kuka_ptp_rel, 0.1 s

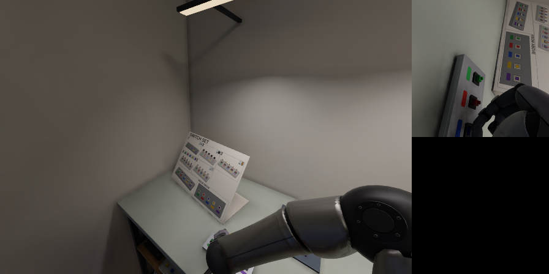R joints 135 11 38 122 -117 -53 90, 474 -43 22, 13 -40 -91, 95 31 0, 0, tips 14 34 91, 16 43 92, 6 36 61, -8 34 54. Torso joints 710. Base. Camera 144 6 562, 93 7 -36, 7 -100 0

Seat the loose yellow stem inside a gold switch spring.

; hold
